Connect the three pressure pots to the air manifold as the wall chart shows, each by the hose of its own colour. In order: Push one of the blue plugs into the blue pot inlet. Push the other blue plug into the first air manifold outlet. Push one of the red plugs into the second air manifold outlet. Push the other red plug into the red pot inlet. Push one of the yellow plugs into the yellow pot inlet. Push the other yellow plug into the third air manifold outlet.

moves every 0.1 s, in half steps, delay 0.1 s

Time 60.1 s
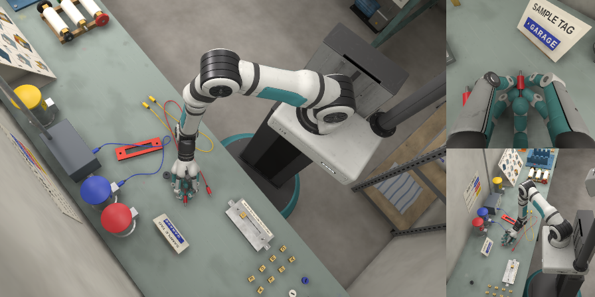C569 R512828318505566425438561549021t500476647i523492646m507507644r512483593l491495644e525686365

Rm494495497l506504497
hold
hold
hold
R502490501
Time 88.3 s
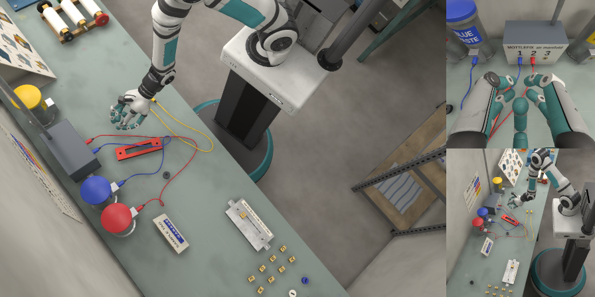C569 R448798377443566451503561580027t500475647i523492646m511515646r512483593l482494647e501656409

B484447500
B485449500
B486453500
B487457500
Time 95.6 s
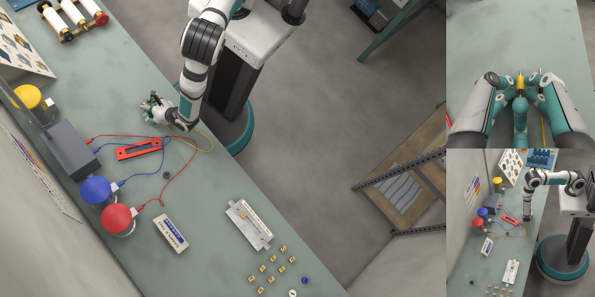C569 R472828406441566547578561513026t500475647i523492646m511512646r512483593l485492646e512685387

Rm496512504l491510502
Rm496514504l490512502
hold
hold
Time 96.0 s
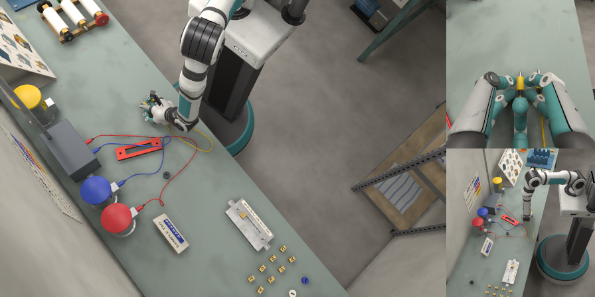C569 R472827406442566548579561512026t500475647i523492646m510514647r512483593l483494647e512685387

Rm491488494l513504496
Rm491486492l515505493
Rm491487492
Rm494492494l508504495
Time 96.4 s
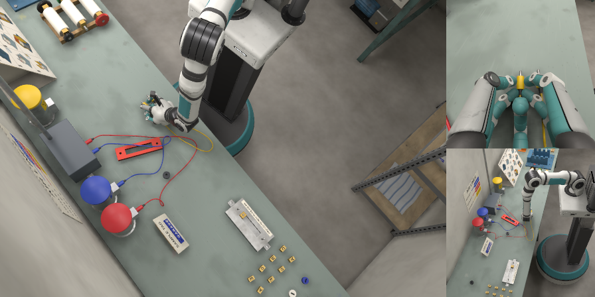C569 R472828406442566548579560512021t500475647i523492646m506507644r512483593l491495644e512685387

Rm492493494l508506495
Rm492492494l509506495
Rm492491493l510506494
Rl511506494
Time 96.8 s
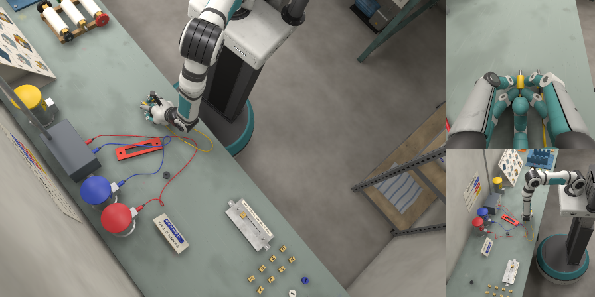C569 R472828406442566547579560512020t500475647i523492646m506506644r512483593l491495645e512685387

Rm491491492l511506493
Rm491491492
hold
hold
R499488502
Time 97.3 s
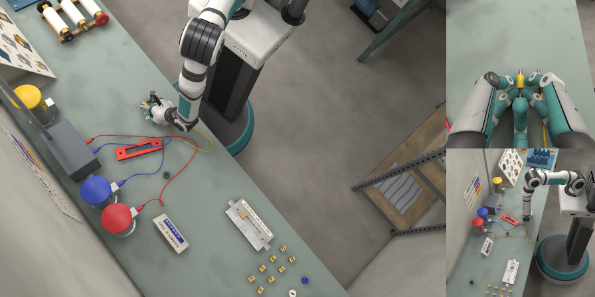C569 R472828406442566547579560512020t500475647i523492646m507505644r512483593l492495645e512685387

R499478502
R499470502
R501464504
R499468504
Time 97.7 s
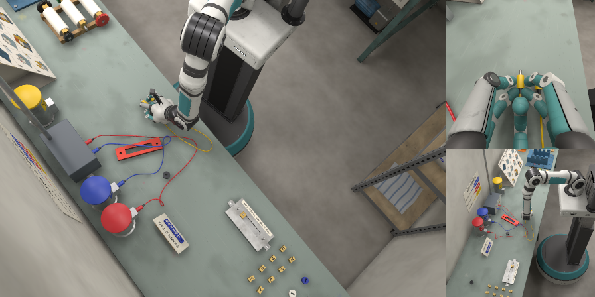C569 R472823406442566547579560512020t500475647i523492646m507505644r512483593l492495645e512681388

R499476502
R499488502
hold
hold
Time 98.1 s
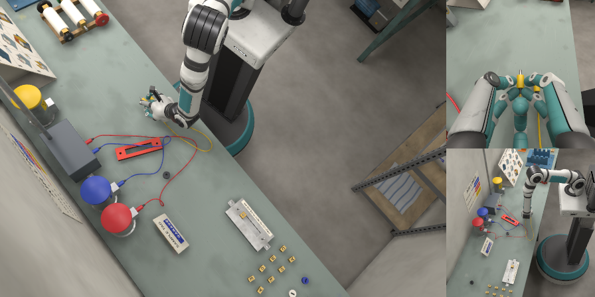C569 R472819406442566547579560512020t500475647i523492646m507505644r512483593l492495645e513677390

hold
R488496511500496500500
R473496521500492500500
R450494536498486499500
R432492549498480501500
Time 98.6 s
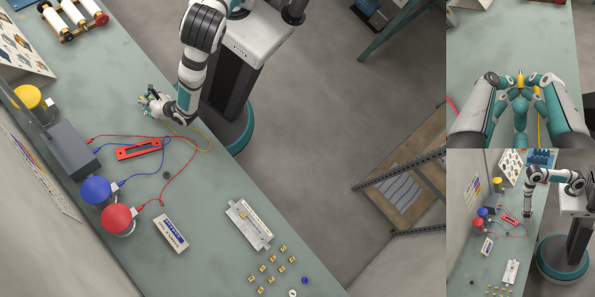C569 R469819408441566546578560515020t500475647i523492646m507505644r512483593l492495645e511676391

R421490559499476502500
R417488559500472500500
R418488556500470500500
R419490550498470501500
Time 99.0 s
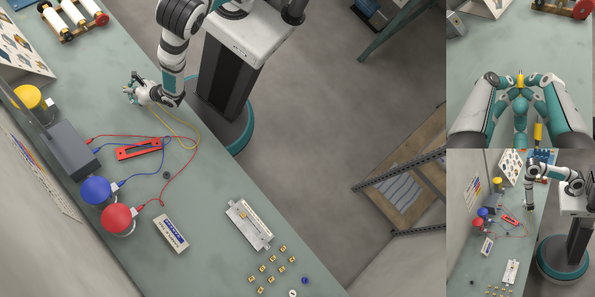C569 R452817419434567534575560528020t500475647i523492646m507505644r512483593l492495645e495673400

R422492540498466501500
R427492531499462502500
R430492520499458502500
R434492512500456500500
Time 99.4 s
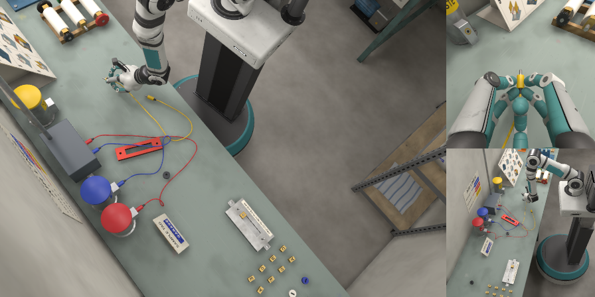C569 R435816427427567516565560546020t500475647i523492646m507505644r512483593l492495645e479672416

R439494503500454500500
R441496494499452502500
R446496485498450501500
R450496479498450501500
